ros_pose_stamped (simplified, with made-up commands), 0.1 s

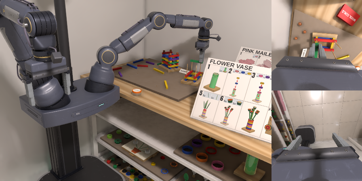R 428 -317 1089, 0 0 -100, 0 -100 0, 110. L 326 739 968, 0 0 -100, 27 -96 0, 12. Base. Camera 1147 -650 1426, -65 65 -39, 70 71 0
right_pose: {position: {x: 0.4278, y: -0.3174, z: 1.0889}, orientation: {x: 1.000, y: 0.000, z: -0.001, w: 0.000}}
right_gripper: {position: 0.1100}
left_pose: {position: {x: 0.3262, y: 0.7392, z: 0.9683}, orientation: {x: 0.991, y: 0.135, z: 0.001, w: 0.001}}
left_gripper: {position: 0.0117}
base: {forward: 0.0000, left: 0.0000, turn_left: 0.000}

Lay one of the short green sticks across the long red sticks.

right_pose: {position: {x: 0.4278, y: -0.3173, z: 1.0889}, orientation: {x: 1.000, y: 0.000, z: -0.001, w: 0.000}}
left_pose: {position: {x: 0.3262, y: 0.7391, z: 0.9430}, orientation: {x: 0.991, y: 0.135, z: 0.001, w: 0.001}}
left_gripper: {position: 0.0093}
